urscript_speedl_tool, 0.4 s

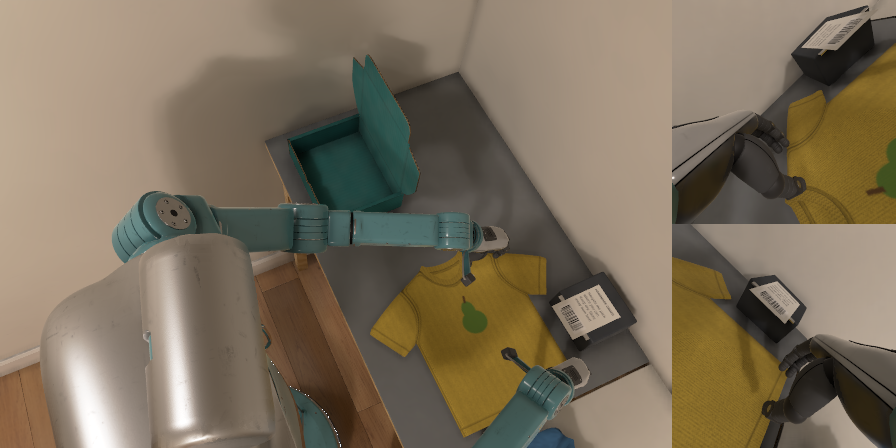R 433 1220 238, 0 100 0, 92 0 40, 50, tips 15 14 124, 21 80 125, 4 79 126. L 318 1219 505, 0 100 0, -91 0 -41, 50, tips 15 -14 124, 21 -80 125, 4 -80 125. Base. Camera 1254, 0 90 43, 100 0 0

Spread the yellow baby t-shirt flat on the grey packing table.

speedl(in_tool([-0.001, 0.001, 0.014, 0.00, 0.00, 0.00]), a=5) # right
rq_move(121) # right
set_thumb([0.000, 0.000, 0.000]) # right
set_index([0.000, 0.000, 0.000]) # right
set_middle([0.000, 0.000, 0.000]) # right
speedl(in_tool([0.002, 0.000, 0.014, 0.00, 0.00, 0.00]), a=5) # left
rq_move(120) # left
set_thumb([0.000, 0.000, 0.000]) # left
set_index([0.000, 0.000, 0.000]) # left
set_middle([0.000, 0.000, 0.000]) # left
set_base([0.000, 0.000, 0.000])
